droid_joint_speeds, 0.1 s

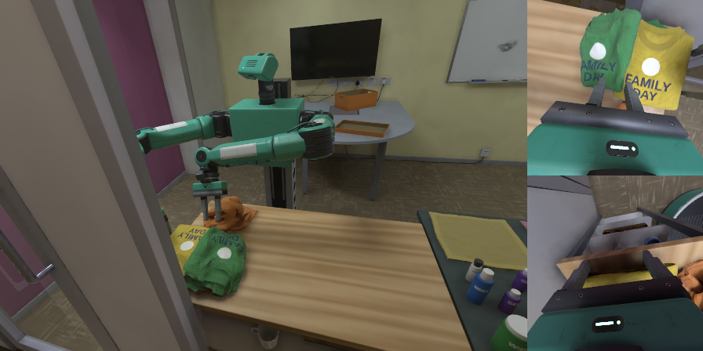R joints 93 41 -102 83 -83 78 -49, 673 -250 847, -1 9 -100, -100 -1 0, 100. L joints 102 5 -100 96 -108 90 -85, 592 -68 937, 48 15 -86, 8 -99 -13, 36. Torso joints 542. Base. Camera 1186 332 1458, -83 -28 -48, -28 96 -7

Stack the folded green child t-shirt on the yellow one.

[0.00, 0.01, 0.00, 0.00, 0.00, 0.00, 0.00, 0.09, -0.15, 0.47, 0.21, 0.06, 0.21, -0.37, -0.34, 0.65, 0.001, 0.000, 0.000, 0.00]
